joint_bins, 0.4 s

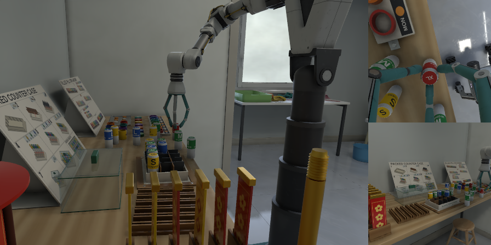R joints 69 82 -114 121 60 -55 -81, 352 -429 72, 0 1 -100, -66 75 0, 32, tips 0 -22 199, 19 11 200, -19 11 200. Torso joints 496. Base. Camera 618 742 349, -25 -95 -21, -97 25 2

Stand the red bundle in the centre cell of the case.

132 133 132 135 132 121 125 18 128 140 124 112 119 121 143 119 122 128 128 128 128
